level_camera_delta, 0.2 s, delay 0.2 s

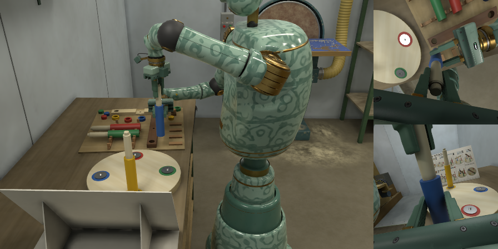R -126 608 1311, 1 0 -100, -100 0 -1, 35. L -126 511 1308, 0 100 -1, 59 1 80, 23. Base. Camera 769, -1 45 89, 100 2 0

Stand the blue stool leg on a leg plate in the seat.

R500500500500500500534 L500500500500500500490 B500500500
